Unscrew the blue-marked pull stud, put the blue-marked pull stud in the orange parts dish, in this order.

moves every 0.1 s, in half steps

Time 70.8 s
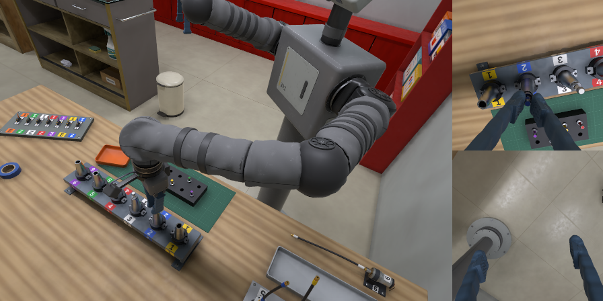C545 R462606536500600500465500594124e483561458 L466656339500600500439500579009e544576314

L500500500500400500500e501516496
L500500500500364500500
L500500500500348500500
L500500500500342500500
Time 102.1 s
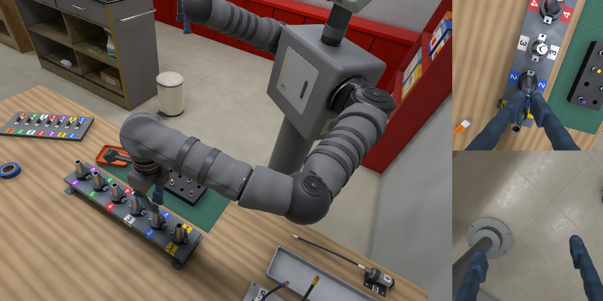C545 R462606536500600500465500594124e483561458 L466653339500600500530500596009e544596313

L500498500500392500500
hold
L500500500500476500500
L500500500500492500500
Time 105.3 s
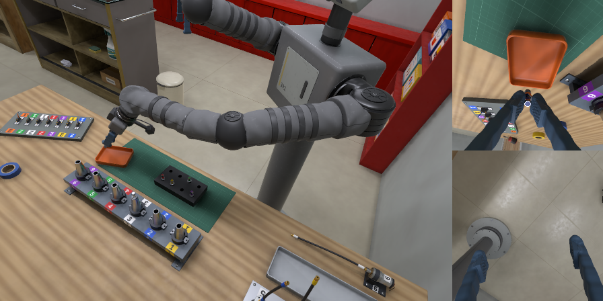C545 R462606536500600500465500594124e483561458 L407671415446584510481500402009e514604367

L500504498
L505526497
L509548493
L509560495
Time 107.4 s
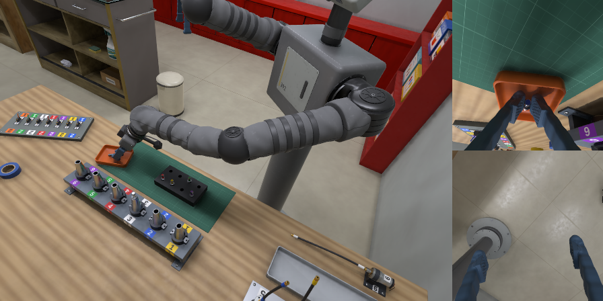C545 R462606536500600500465500594124e483561458 L412687413446584510481500402011e516613363

hold
hold
L500486500
L500466500
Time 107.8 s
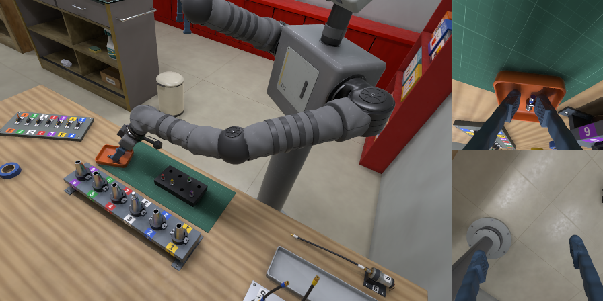C545 R462606536500600500465500594124e483561458 L412686413446584510481500402023e516613363

L498436500
L500406500
L500382500500500498526
L500368502
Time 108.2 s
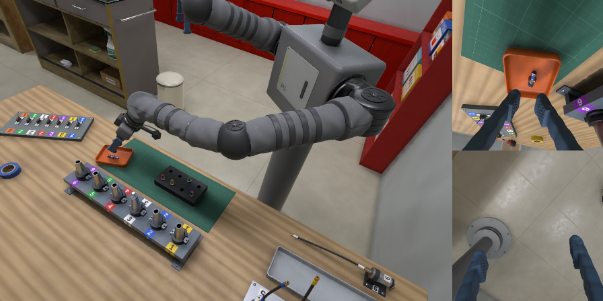C545 R462606536500600500465500594124e483561458 L412672413446584510481500402023e515606360

L500372500500500498540
L500388500500500500540
L502418500
L502450500
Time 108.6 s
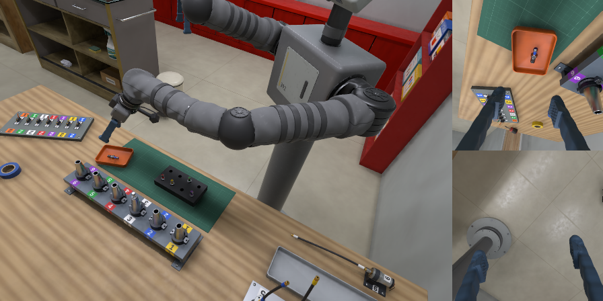C545 R462606536500600500465500594124e483561458 L412655413446584510481500402068e515595358

hold
hold
hold
hold
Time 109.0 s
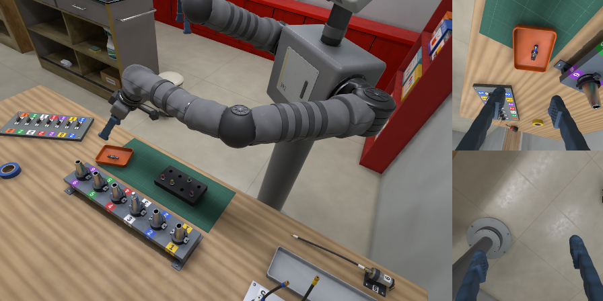C545 R462606536500600500465500594124e483561458 L412653413446584510481500402068e515593357

hold
hold
hold
hold
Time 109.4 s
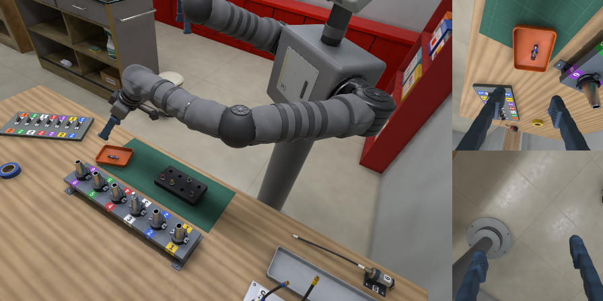C545 R462606536500600500465500594124e483561458 L412653413446584510481500402068e515593357

hold
hold
hold
hold
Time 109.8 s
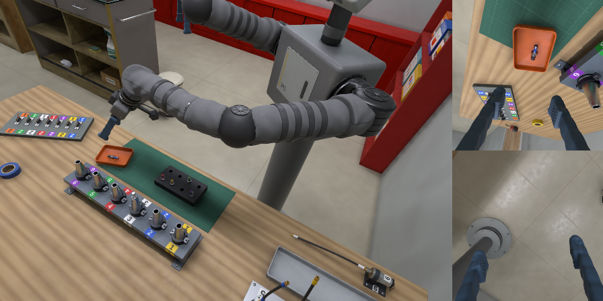C545 R462606536500600500465500594124e483561458 L412653413446584510481500402068e515593358

done
